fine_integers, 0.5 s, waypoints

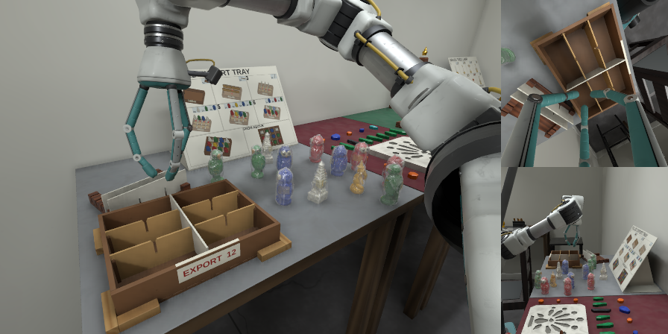R 563 -21 123, -5 20 -98, -19 96 21, 27, tips 0 -20 199, 17 10 199, -17 10 199. Base. Camera 197 229 320, 53 -74 -41, -81 -58 -1
56319,-2129,12301,3104,-30762,-3211,2717,0,-1966,19919,1742,1019,19916,-1745,1000,19928,0,0,0

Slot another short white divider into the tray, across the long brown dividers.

66275,-4430,11692,17578,-24788,-1919,2730,0,-1916,19927,1773,982,19901,-1729,996,19933,6,11,-1
